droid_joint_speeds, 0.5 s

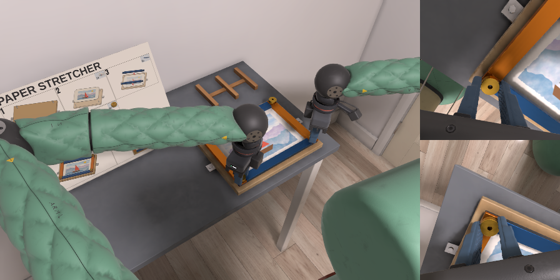R joints 102 74 -112 133 -95 81 -166, 545 -356 847, 0 0 -100, -70 71 0, 23. L joints 93 21 -100 125 -93 81 -45, 515 -89 849, 0 0 -100, 52 -86 0, 26. Torso joints 570. Base. Camera 69 242 1640, 57 -30 -76, -46 -89 1

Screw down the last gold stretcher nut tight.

[0.01, 0.00, 0.01, 0.00, 0.01, 0.01, 0.00, 1.00, 0.05, 0.00, -0.03, 0.00, 0.03, -0.04, -2.08, 1.00, -0.008, 0.000, 0.000, 0.000]
